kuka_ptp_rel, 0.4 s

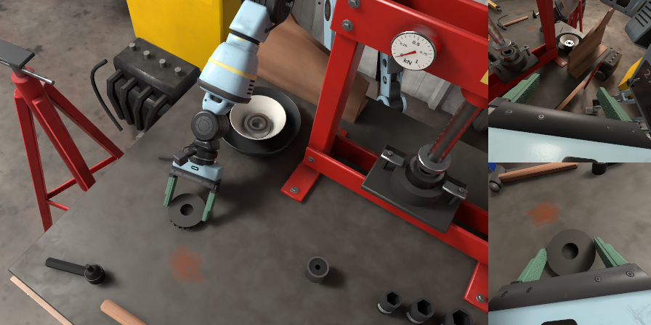R joints -50 135 -7 54 -96 -6 86, 602 -735 23, 61 -40 -68, -55 -84 -1, 90. L joints 94 29 -40 110 -75 80 -27, 436 20 325, -9 -82 -57, -98 19 -11, 110. Torso joints 421. Camera 1072 -698 947, -52 11 -84, 18 98 1

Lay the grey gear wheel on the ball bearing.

R: PTP_REL {A1 14.71, A2 -0.54, A3 -6.87, A4 10.81, A5 -3.27, A6 -0.99, A7 -3.56}
R: GRIP(79.8)
L: PTP_REL {A1 -0.06, A2 0.09, A3 0.05, A4 0.13, A5 0.03, A6 -0.03, A7 0.03}
